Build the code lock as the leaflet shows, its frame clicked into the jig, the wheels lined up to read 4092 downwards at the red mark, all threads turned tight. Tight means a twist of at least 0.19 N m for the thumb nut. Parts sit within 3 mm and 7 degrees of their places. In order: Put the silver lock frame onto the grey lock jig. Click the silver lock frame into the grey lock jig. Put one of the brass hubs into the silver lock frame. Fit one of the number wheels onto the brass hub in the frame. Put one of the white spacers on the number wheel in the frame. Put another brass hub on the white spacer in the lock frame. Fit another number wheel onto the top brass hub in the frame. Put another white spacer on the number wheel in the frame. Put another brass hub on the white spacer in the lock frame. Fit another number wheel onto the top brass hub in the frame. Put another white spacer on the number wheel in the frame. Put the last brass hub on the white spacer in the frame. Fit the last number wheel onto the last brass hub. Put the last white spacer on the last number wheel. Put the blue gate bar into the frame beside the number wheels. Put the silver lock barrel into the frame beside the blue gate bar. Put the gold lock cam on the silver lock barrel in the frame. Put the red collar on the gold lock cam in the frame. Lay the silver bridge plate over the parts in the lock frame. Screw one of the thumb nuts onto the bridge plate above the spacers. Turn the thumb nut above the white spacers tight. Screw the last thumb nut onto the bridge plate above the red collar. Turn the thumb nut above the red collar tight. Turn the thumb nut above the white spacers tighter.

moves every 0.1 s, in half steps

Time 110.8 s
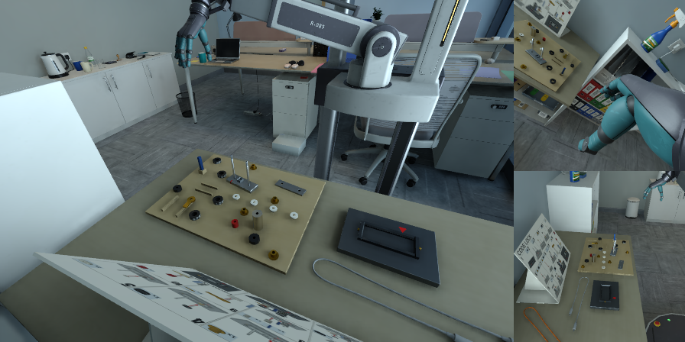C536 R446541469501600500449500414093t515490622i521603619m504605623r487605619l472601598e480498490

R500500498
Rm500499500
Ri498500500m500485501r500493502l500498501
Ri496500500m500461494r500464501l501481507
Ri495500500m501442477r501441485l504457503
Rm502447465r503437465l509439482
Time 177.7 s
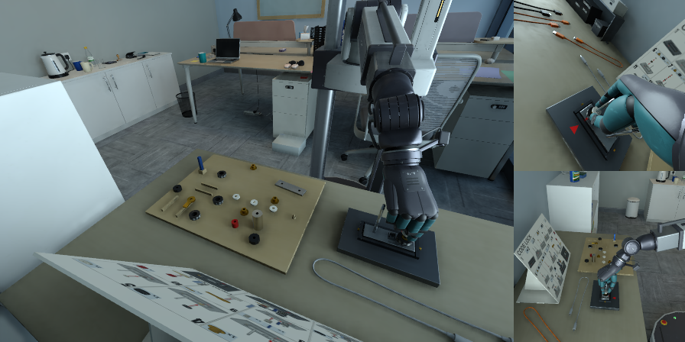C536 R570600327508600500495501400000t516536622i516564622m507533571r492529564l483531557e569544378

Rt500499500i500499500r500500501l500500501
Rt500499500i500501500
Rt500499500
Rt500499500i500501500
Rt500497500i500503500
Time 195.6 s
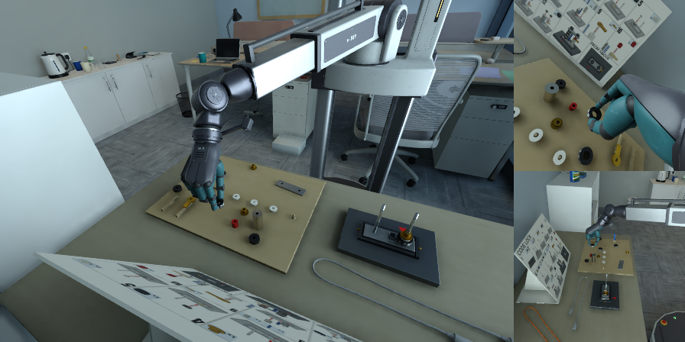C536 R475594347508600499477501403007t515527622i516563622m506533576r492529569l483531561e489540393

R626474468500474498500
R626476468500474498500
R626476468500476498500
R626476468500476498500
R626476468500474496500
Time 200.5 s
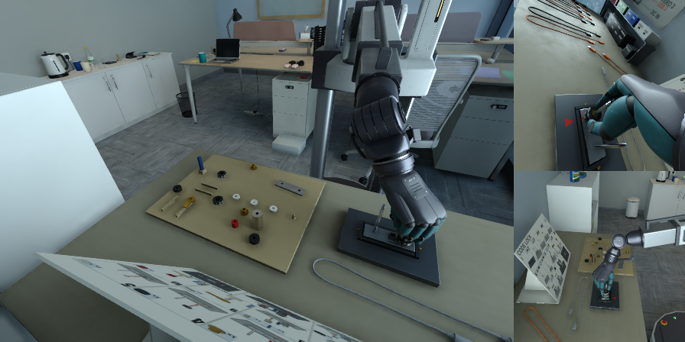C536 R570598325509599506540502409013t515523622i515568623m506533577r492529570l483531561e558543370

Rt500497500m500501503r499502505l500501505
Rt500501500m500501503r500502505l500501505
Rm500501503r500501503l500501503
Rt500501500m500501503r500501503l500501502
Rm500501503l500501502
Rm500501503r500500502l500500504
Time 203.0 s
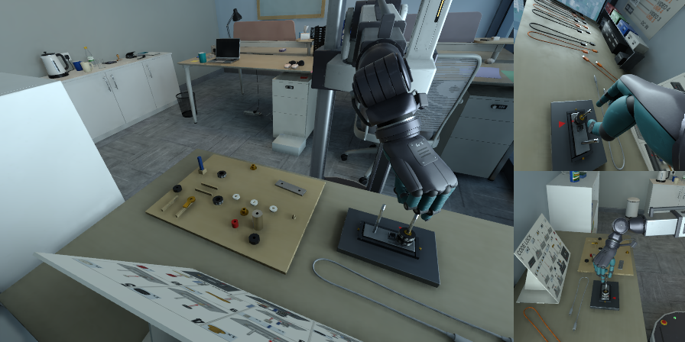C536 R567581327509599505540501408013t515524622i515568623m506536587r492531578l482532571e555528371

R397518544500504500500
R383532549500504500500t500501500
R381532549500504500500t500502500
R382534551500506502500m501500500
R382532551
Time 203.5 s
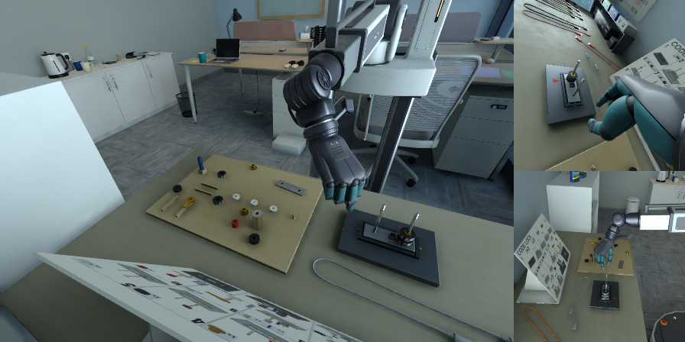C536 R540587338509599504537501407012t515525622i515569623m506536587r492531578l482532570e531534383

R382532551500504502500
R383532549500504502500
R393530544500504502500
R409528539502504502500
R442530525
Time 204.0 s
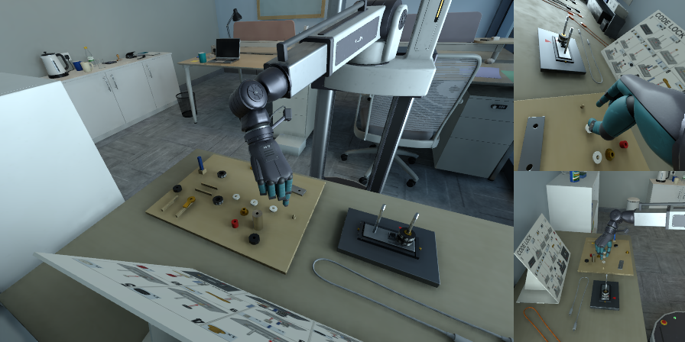C536 R507596353509600503533500406012t515526622i515569623m507536587r492531578l482532570e507542394

R475530508
R494518500
R500506500
R500500500500500500500
hold
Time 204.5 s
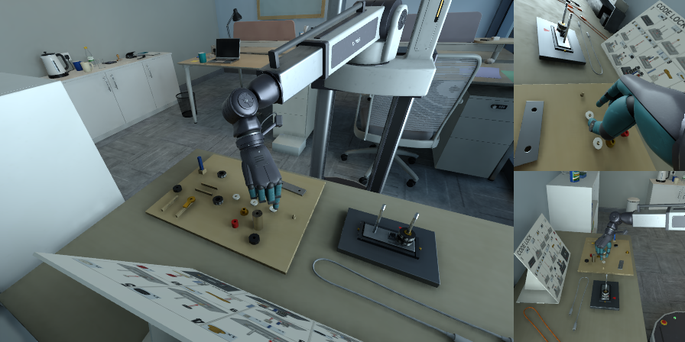C536 R504600354508600504533501405012t515526622i515569623m507536587r492531578l482532570e504545395

R500502498
R502516498
R502528500t500501500i500496499
R500530500t500504500i501493499
R498528498i500495499
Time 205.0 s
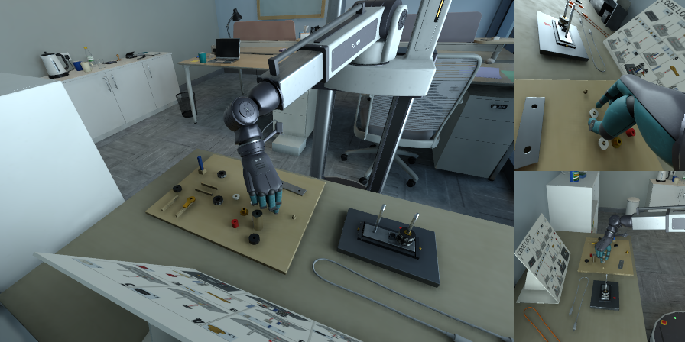C536 R505606354509600504533501406007t515528622i516564622m507536587r492531578l482532570e504549394

R500518498t500504500i499500500
R500506500t500504500i500502500
hold
Rt500504500
Rt500504500i500501500
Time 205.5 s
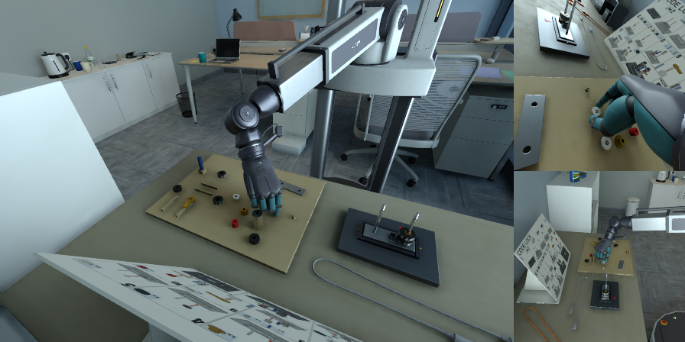C536 R505607354508600504533501405003t515533622i516566622m507536587r492531578l482532570e504551394

Ri499502500
Rt499499500i499502501
hold
Rt500498500i500500501
Ri501496500
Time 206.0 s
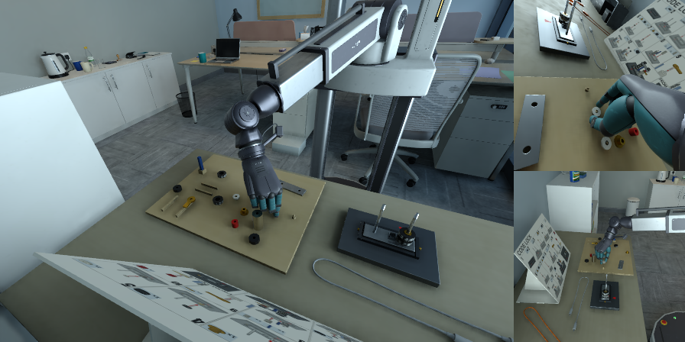C536 R505607354508600504533501405005t515532622i515568623m507536587r492531578l482532570e504551394

Ri501494499
hold
hold
Rt500502499i499504500
Rt500507498i500499500m500499498r500499498l501500499
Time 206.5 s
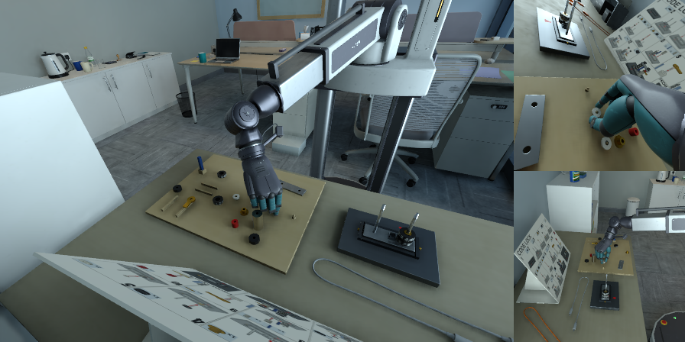C536 R505607354508600504533501405003t515532622i515564622m507536587r492531578l482532570e504551394

R500500498t500508498i500498500m500498496r500499496l501499497
Rm500498496l502499496
Ri501496499m500498496r500499496l502499496
Rt501506499i501494499m500498496r500499496l502499496
Rm500498496r500499496
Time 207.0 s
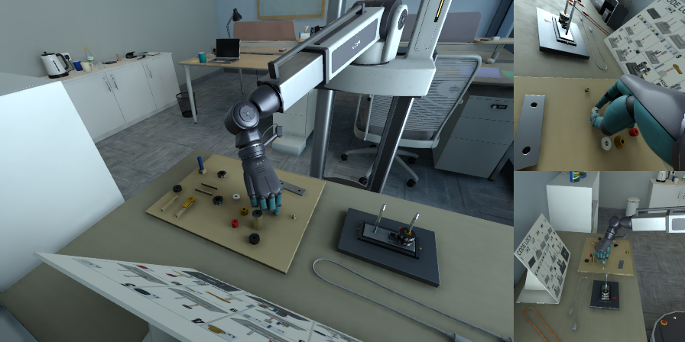C536 R505607354508600504533501405000t515536622i516563622m507533581r492530573l483530564e505551394

Rt501507498m500499496r500499496l501500497
Ri501494499m500499496r500499496
Rm500499496r500499496l500500498
Rr500499496l500501498
Ri500495499m500500497
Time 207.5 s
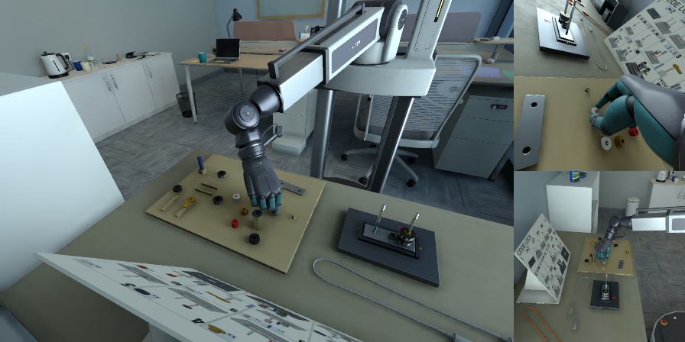C536 R505607354508600504533501405000t515535622i516563622m507532576r492528569l483530561e504551394

hold
Rm500501498r499501498l501500499
R500492500
R502476500
R510458495t501509497m500500499r500501497
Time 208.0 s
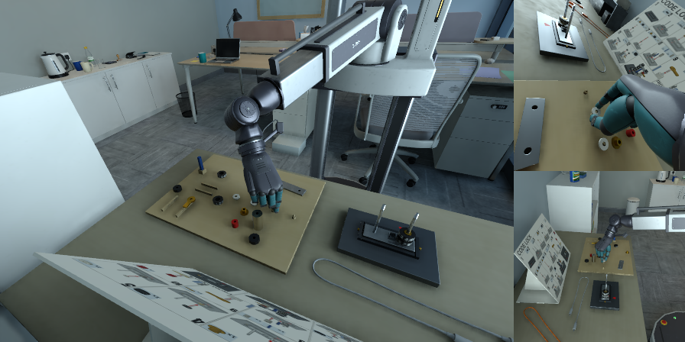C536 R505604354508600504533501405000t515535622i516563622m507533573r492529567l483530559e505549394

R525448488500502500500
R552448476500504500500
R583456463500504500500
R605460454500504500500
R615464451500504498500
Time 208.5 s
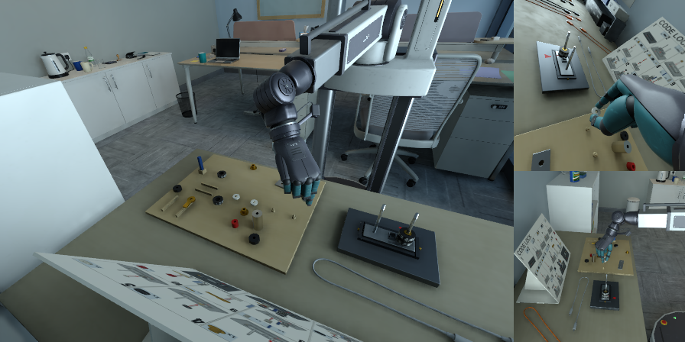C536 R526591345508600504529501404000t515535622i516563622m507533573r492530566l483530558e521537389

R615464451500506498500
R613464451500506498500
R613464451500504500500
R613462451500504500500
R605468454500504498500
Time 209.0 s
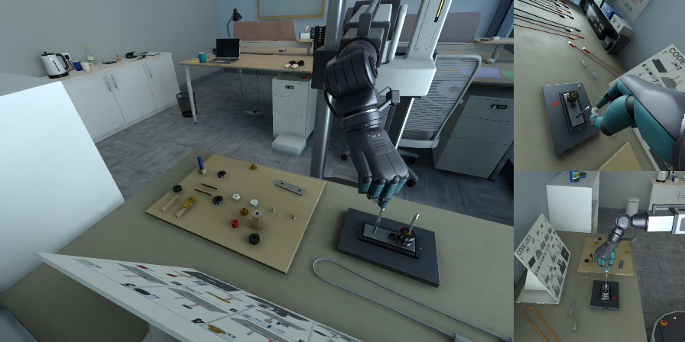C536 R557581332508600504525502403000t515535622i516563622m507533573r492530566l483530558e549529380

R591474459498504498500
R566490471498504498500
R537508483
R517520493
R506526498
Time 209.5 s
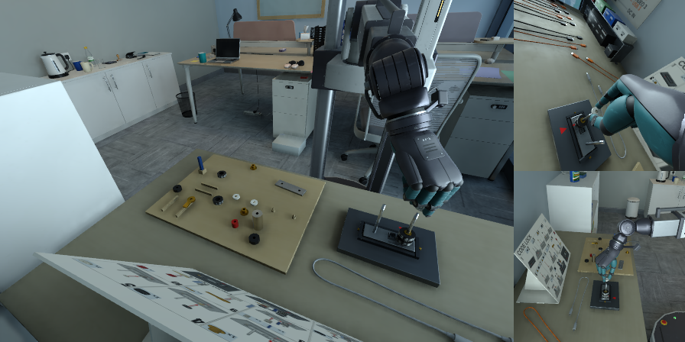C536 R570581326508600504523502403000t515535622i516563622m507533573r492530566l483530558e563528374

R500522498
hold
hold
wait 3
R496500500
hold
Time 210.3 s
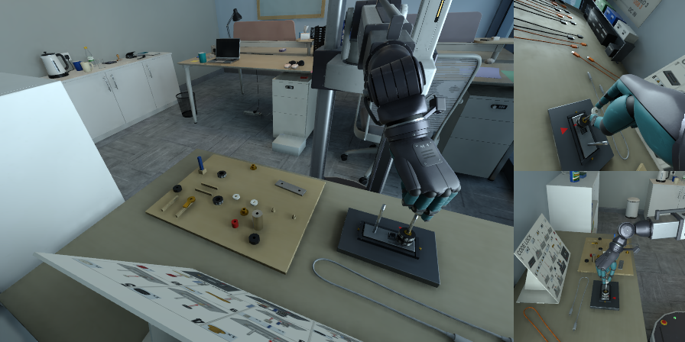C536 R570583326508600503523501403000t515535622i516563622m507533573r492530566l483530558e563530374

hold
hold
R498502500
R496502502
R496502502
R498504500
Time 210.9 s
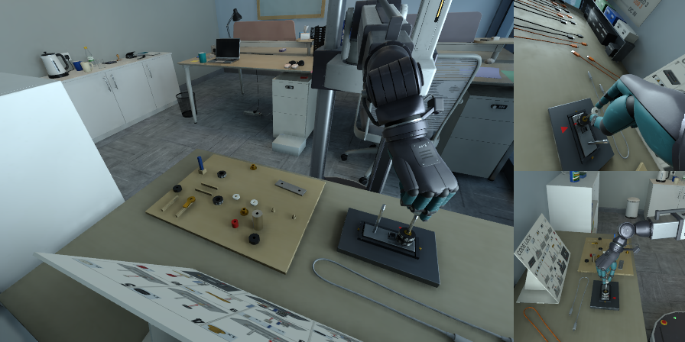C536 R570584326509600503523501403000t515535622i516563622m507533573r492530566l483530558e562531375

R498506498
hold
R498502500
hold
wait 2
R498506500
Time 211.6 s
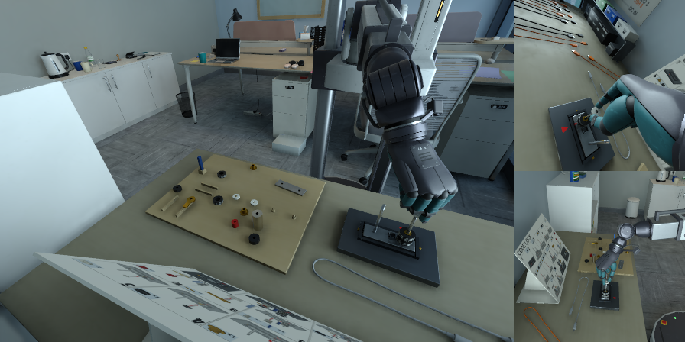C536 R570585326509600503523501403000t515535622i516563622m507533573r492530566l483530558e563531375

R498512500
R498512500
R498508500
R498506500
R498506500
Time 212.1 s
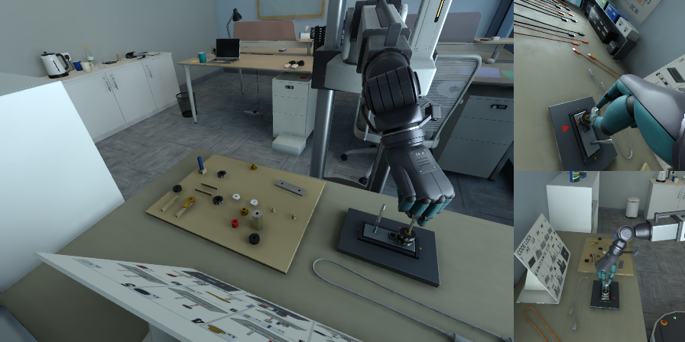C536 R570587326508600503523501403000t515535622i516563622m507533573r492530566l483530558e563534375

hold
hold
hold
R498518500t502513495i501491498m500500499
R498536500m500500498r500500497l500501500
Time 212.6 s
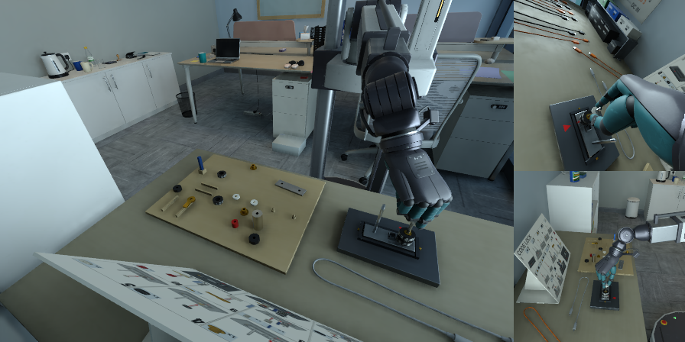C536 R570591326509600503523501403000t515536622i515564622m507533572r492530566l483530558e563535375

R498540498t503514495i502489498l500500499
R498532498t501510497i501491498r500500498
R498520500t500503499i500497499m500500501r500500501l501500501
Rt499500500i500501500
Rt500499500
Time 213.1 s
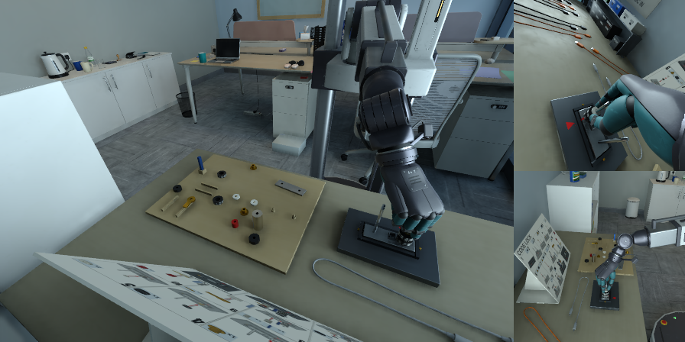C536 R570596326509600503523501403000t515535622i515565623m507533572r493529566l483531558e562541374

Ri500501500
Rt500499499i500501500
Rt500497499i499504500
Rt499492499i499507500m500501503r499500503l500500504
Rt500493500i500505500r499501507l500500506
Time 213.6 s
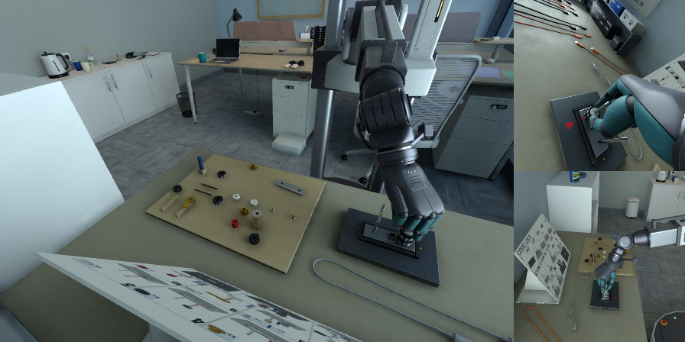C536 R570596326508600503523501403007t515530621i515569623m507533574r492529568l483531560e562541374

Rt500495501i500502500m500500508r499501507l500500504
Ri500499500m500501506r499501507l500501508
hold
Rm500501505r500501503l500502507
Rm500501505r500501502l500501502
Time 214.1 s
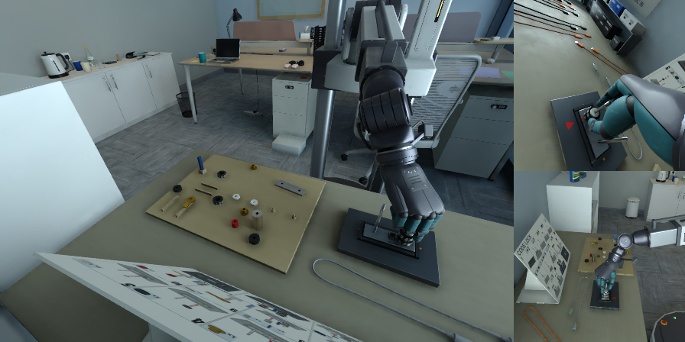C536 R570596326508600503523501403011t515526622i515569623m507534582r491531577l482532569e562541374

Rm499501505l500501502
R498498500m499502504l500501502
R498482500
R498460498
R498434498l500500501
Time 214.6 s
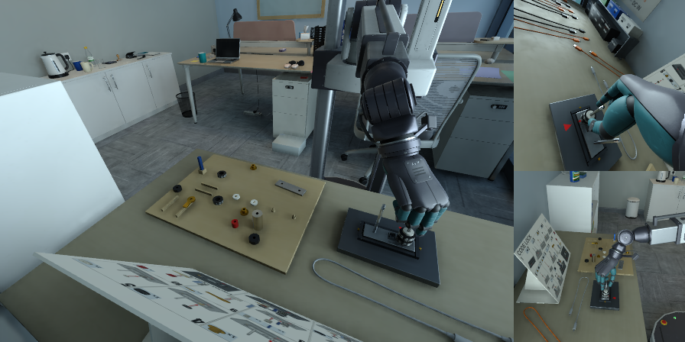C536 R570590326508600503523501403012t515526622i515569623m506536587r491532578l482532570e562537374

R492424503t500502500i500497500
R465446511t500504499i501494499m500500499
R431478521500502500500t500509498i501489499m501499497r500499496l501499498
R400502532t500501500i500499500m501500500r500500499l501500500
R379516537500504500500t500503499i500497500m500500499r500499499l501500500
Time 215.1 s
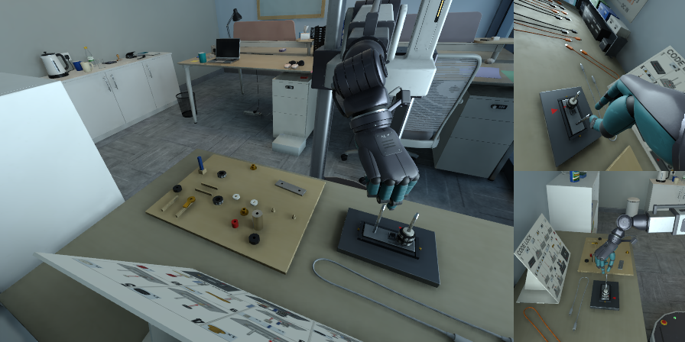C536 R554581332509600503521501402003t515532621i516563622m507536585r491531577l482532569e552528379

R369522540t500496501i499505501m500501502r500500501l500501502
R369522540500502500500
R371522542500504500500m500500501
R371524542
R369524540502504502500
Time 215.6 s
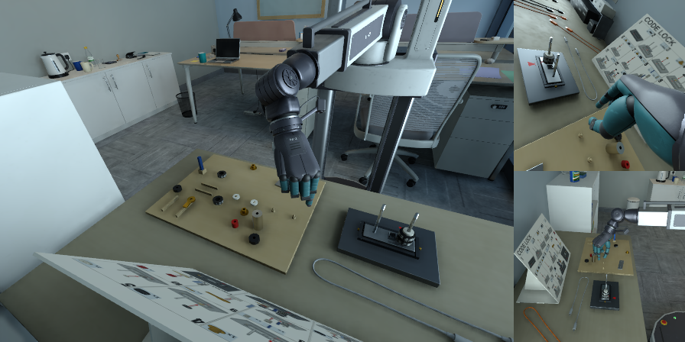C536 R518588343509600502518500402008t515529622i515566623m506536587r491531578l482532570e522534388

R373522538502504502500
R375522540
R383524537500502502500
R412528527500504502500
R445534516
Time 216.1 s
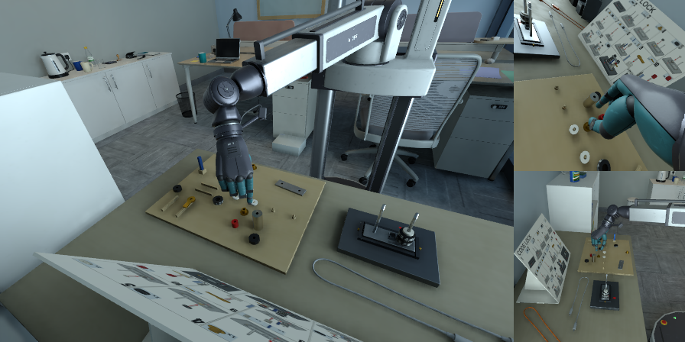C536 R489595352509600502516500401008t515528622i515566623m506536587r491531578l482532570e496540395

R475538508
R492536503
R498522500
R500508498
hold
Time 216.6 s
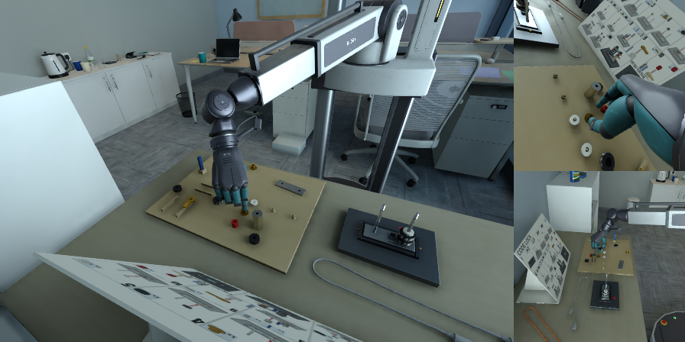C536 R487601353509600502515500401008t515528622i515566623m506536587r491531578l482532570e492546395

hold
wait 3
R502500498
hold
hold
hold
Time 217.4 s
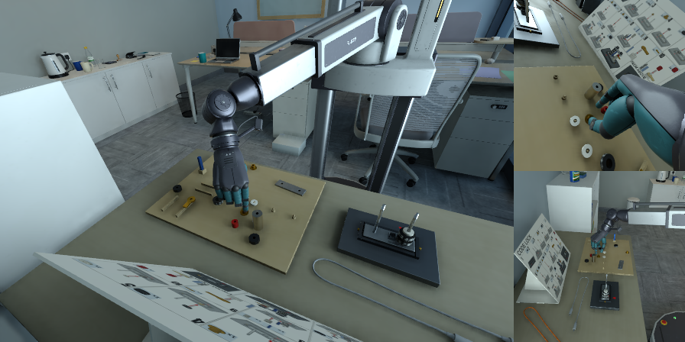C536 R487601353509600502515501401008t515528622i515566623m506536587r491531578l482532570e493546395

R494512502
R492524505t500502500i500498500
R494528504t500505500i501495499
R496526502t500505500
R498516500t500505500
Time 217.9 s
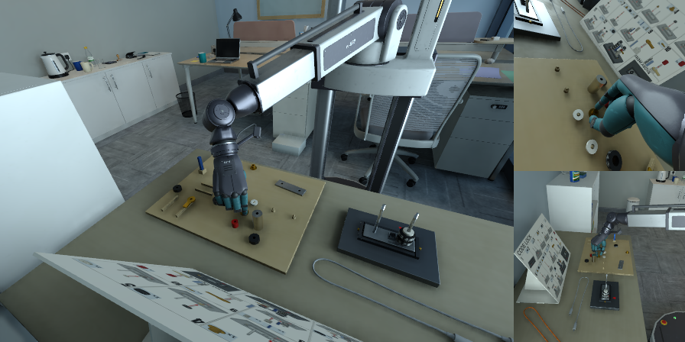C536 R486606354509600502515501401002t515532622i516562622m506536587r491531578l482532570e492550396

Rt500504500i500502500
Rt500504500i499504501
Rt500504500
Rt500504500
Rt499504500i500498500
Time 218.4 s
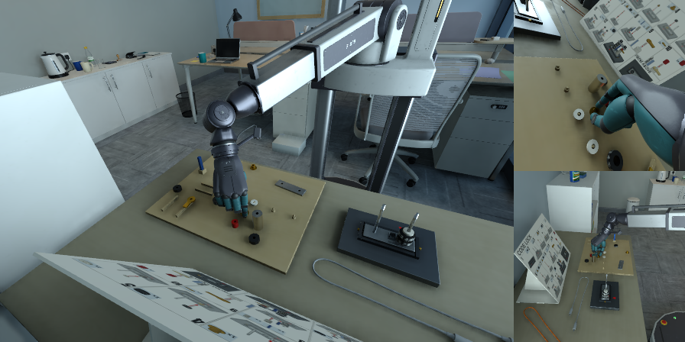C536 R486607354509600502515501401000t515538622i515565623m506536587r491531578l482532570e492551396

Rt500504500i501496499
Rt500504500i501495499
Rt500501499i500499500
Rt500506497i500496499m500499498r500499498l501500499
Rt501508496i501494499m500498496r500499496l501499496
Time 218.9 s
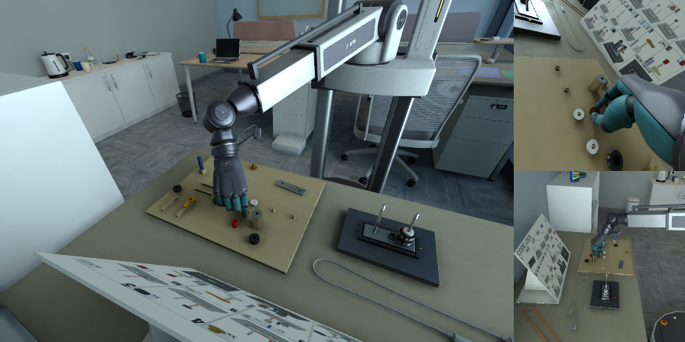C536 R486607354509600502515501401000t515539622i516563622m506536586r491531578l482532570e492551396

Rm500498496l502499496
Ri501494499m500498496r500499496l502499496
Rt500506498m500498496r500499496l502500496
Rm500498496r500499496l501499496
Rm500498496r500499496l501499496
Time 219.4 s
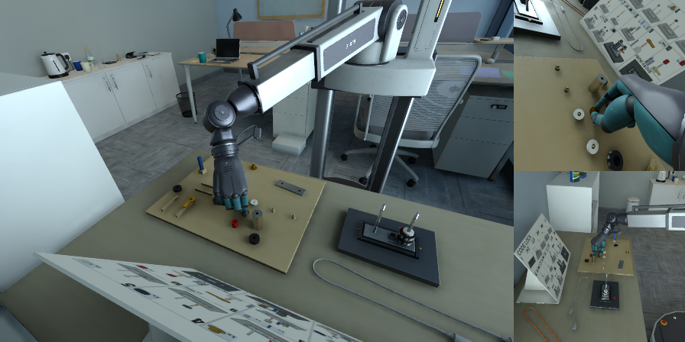C536 R486607354509600502515501401000t516540622i516563622m506534582r492530572l483531563e492551396

Rm500499496r500499496l500500497
R500498498m501499496r500499496
R500482498m501499496r500499496l500501498
R502462498m501499496r500500496
R512444495m500499496
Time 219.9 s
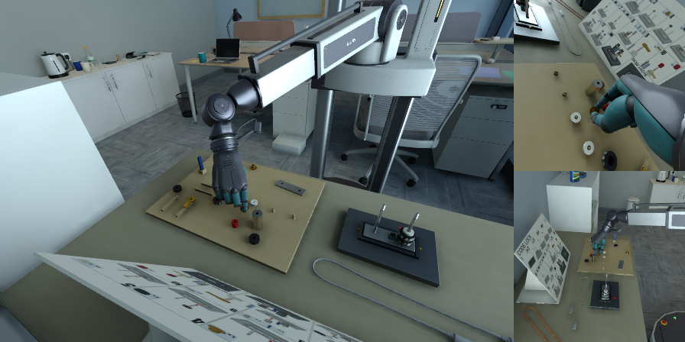C536 R486603353509600502515501401000t516540622i516563622m507533578r492529568l483531559e492547396

R525436492m500499496
R551440484500502498500
R574448474m500500497r500500497
R600460466500504500500
R621470461
